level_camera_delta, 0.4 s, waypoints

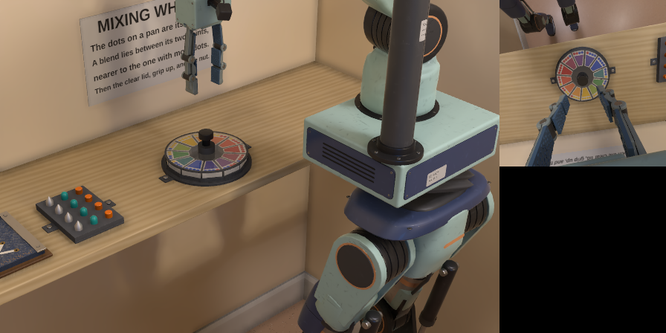R -87 665 1483, -1 100 2, -70 0 -72, 56. Base. Camera 861, 0 51 86, 100 -1 0

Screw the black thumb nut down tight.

done
